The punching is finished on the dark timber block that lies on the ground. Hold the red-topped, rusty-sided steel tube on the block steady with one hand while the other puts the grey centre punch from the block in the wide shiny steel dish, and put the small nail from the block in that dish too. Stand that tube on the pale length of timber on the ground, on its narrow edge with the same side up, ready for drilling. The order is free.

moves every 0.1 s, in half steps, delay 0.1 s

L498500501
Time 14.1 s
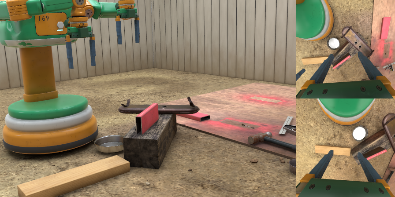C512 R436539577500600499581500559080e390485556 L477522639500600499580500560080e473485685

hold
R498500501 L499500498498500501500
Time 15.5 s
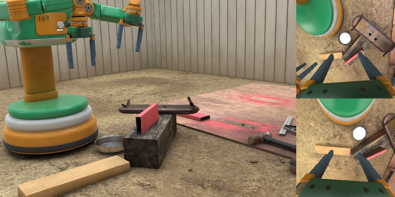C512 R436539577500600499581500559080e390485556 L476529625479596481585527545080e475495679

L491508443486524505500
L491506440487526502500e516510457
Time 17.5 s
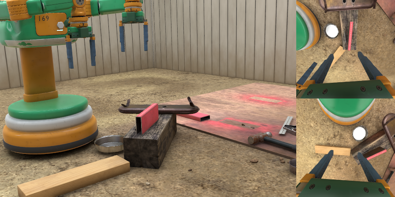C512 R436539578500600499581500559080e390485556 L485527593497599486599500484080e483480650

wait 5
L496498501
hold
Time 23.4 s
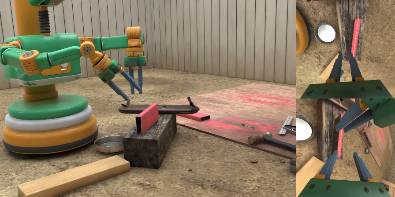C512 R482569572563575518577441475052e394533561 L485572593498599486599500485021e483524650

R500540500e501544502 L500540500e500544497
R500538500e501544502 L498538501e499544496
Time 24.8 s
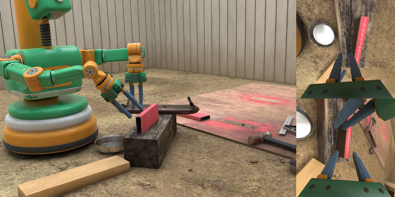C512 R484585570564575519577441474046e395546562 L484587593498599486599500486021e483535651

R516524501 L498550501
R510512503500502500497 L498546501
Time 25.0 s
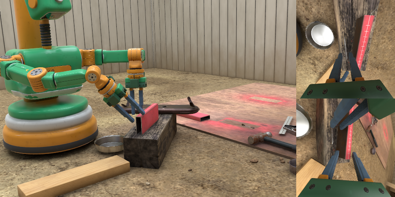C512 R487589570563575519577442474043e398547566 L484593593499599487599500486021e483538652

L498540501
R500498500499500498497 L498534501500500500500
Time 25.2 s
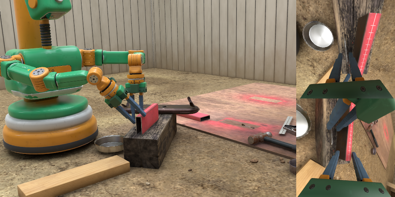C512 R487590570563575519577442474040e399547567 L484597594499599487599500486021e483539652

R499498498 L498528501
R499500498500500500497 L500522500
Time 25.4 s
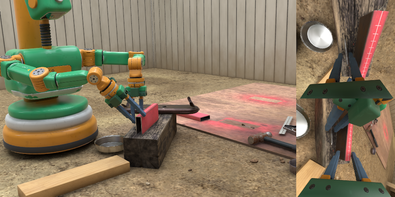C512 R487590570564575519577441474038e399547567 L484601594498599487599500486021e483541652

L500516500498500501500
R497502500500500500497
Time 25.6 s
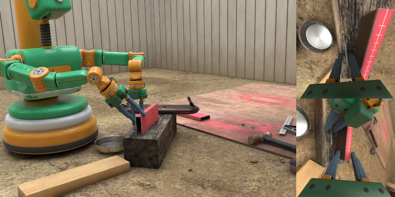C512 R487589570564575519577441474035e399547567 L484603594498599487599500486021e483542652

L500502500500500500500
L499500498
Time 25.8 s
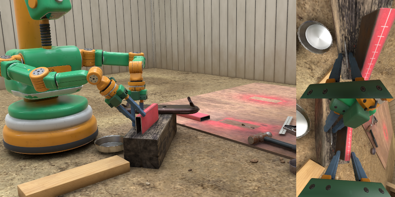C512 R487589570564575519577441474035e399547567 L484603594498599486599500486021e483542652

L499500498500500500497
L500500500500500500496
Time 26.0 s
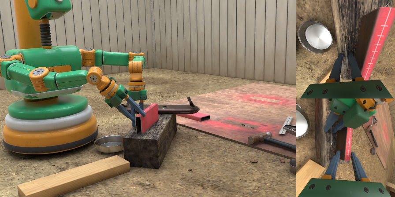C512 R487589570564575519577441474035e399547567 L484603594498599487599500486018e483542652

L500500500500500500497
hold
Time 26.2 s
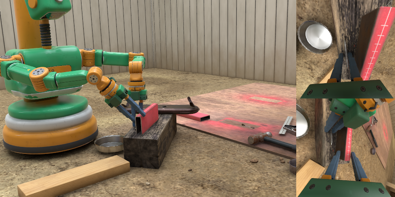C512 R487589570564575519577441474035e399547567 L484603594498599487599500486015e483542652

L498500501500500500497
hold
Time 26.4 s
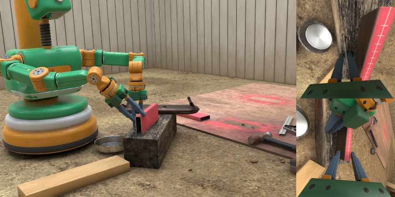C512 R487589570564575519577441474035e399547567 L484603594498599487599500486012e483542652

L500500500500500500497
hold
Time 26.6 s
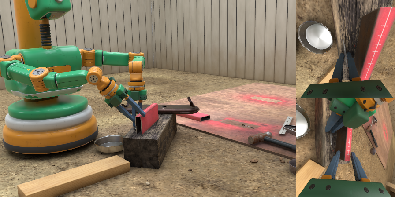C512 R487589570564575519577441474035e399547567 L484603594498599487599500486011e483542652

L500496500
L500478500
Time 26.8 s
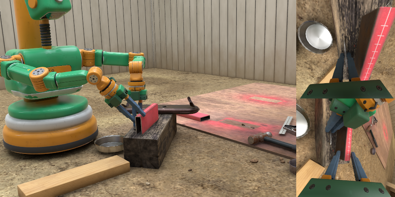C512 R487589570564575519577441474035e399547567 L484603594498599487599501486010e483542652

R499506498 L500462500
L500470500
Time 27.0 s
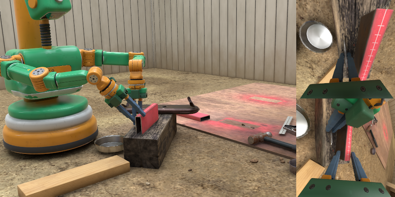C512 R487589570564575519577441474035e399547567 L484599594498599486599500486010e483541652

hold
hold
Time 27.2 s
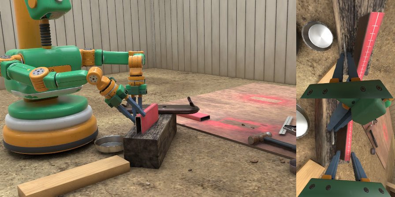C512 R487589570564575519577441474035e399547567 L484598594498599486599500486010e483541652

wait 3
L500500500
hold
hold
L475498513499492498500
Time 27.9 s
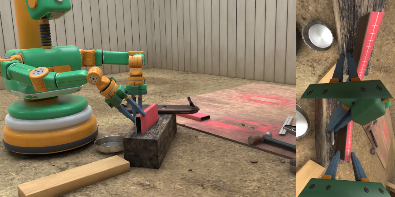C512 R487589570564575519577441474035e399547567 L484598594498599487599501486010e483541652

L447496528499484498500
L423498540500478500500
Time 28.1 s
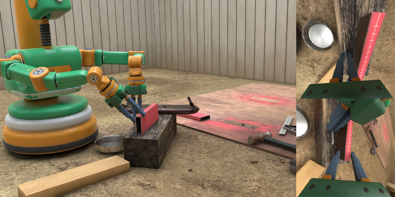C512 R487589570564575519577441474035e399547567 L481598595499599486599500490010e483541655

L409506548501476502500
L407524549500470503500
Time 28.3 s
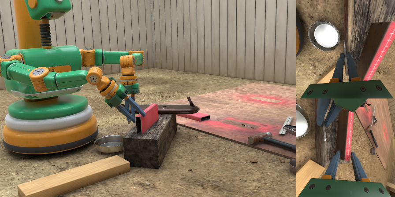C512 R487589570564575519577441474035e399547567 L475598598501599486600499496010e483541656

L412542546500466503500
L430566536501468504500e497526492
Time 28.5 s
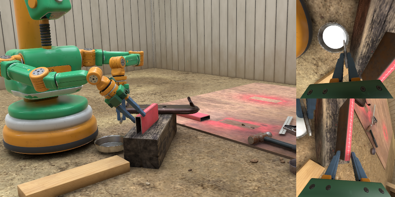C512 R487589570564575519577441474035e399547567 L463601604503599485600498510010e482543659

L445586527501470504500
L466594517501472504500
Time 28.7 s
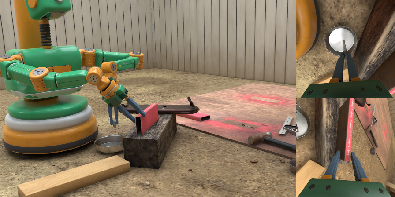C512 R487589570564575519577441474035e399547567 L457609608504599486598499521010e482547657

L483592510500474503500
L493576505501484502500
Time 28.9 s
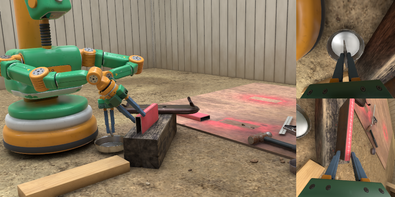C512 R487589570564575519577441474035e399547567 L454617609505599486596499529010e481550656

L497556502501492502512
L498528501
